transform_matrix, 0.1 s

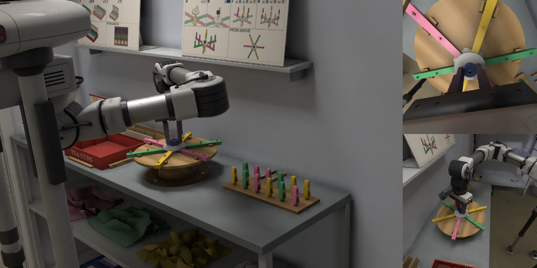R 660 91 117, 1 0 -100, 86 -52 0, 28. Base. Camera -351 -1126 642, 65 70 -31, 71 -70 -7
matrix: 0.518 0.856 0.006 0.660 0.856 -0.518 0.000 0.091 0.003 0.005 -1.000 0.117; gripper: 0.028
base: 0.000 0.000 0.000

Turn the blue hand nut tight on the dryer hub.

matrix: 0.892 0.452 0.006 0.660 0.452 -0.892 0.002 0.090 0.006 0.000 -1.000 0.109; gripper: 0.000
